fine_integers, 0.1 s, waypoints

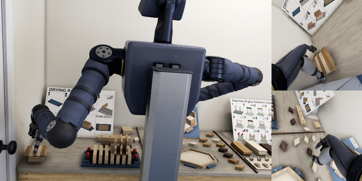R 389 -186 991, 0 0 -100, 73 68 0, 15, tips 15 26 124, 15 68 126, 6 43 74, -10 40 66, -21 39 59. L 225 510 939, -4 22 -97, -100 -8 2, 96, tips 16 12 123, 24 -106 124, 6 -106 125, -10 -41 66, -21 -39 60. Base. Camera -907 236 1491, 96 -15 -22, -13 -99 9
38885,-18589,99148,-12580,-28766,12,1508,1504,2560,12408,1513,6824,12552,633,4311,7404,-968,4028,6597,-2108,3863,5939,22534,50984,93927,-21990,20299,2726,9600,1556,1177,12319,2391,-10608,12393,608,-10621,12518,-978,-4066,6567,-2142,-3917,5964,0,0,0

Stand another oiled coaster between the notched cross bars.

38886,-18616,99148,-12499,-28809,66,1489,1522,2567,12410,1502,6785,12544,627,4325,7430,-974,3947,6543,-2062,3875,5845,22680,51351,91971,-21945,20274,2613,9600,1563,1118,12329,2377,-10579,12392,605,-10634,12517,-982,-4084,6595,-2086,-3911,5906,1,8,-3
